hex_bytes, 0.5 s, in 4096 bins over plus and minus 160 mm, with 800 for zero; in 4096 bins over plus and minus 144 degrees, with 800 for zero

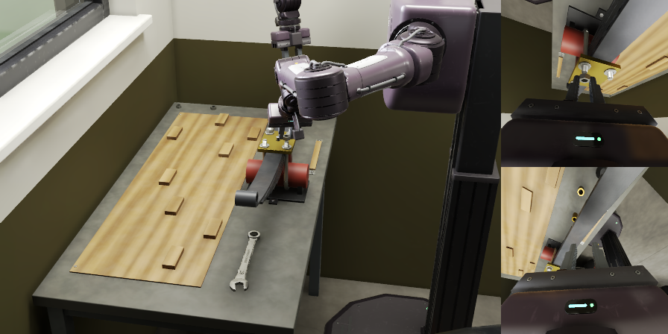R 125 735 1968, 9 97 -23, 92 1 40, 29. L 90 792 1639, -5 83 56, -100 -1 -8, 18. Base. Camera 988, 0 48 88, 100 1 0

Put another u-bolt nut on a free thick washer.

800800800800800800BCA8587FB871800800800FFF800800800
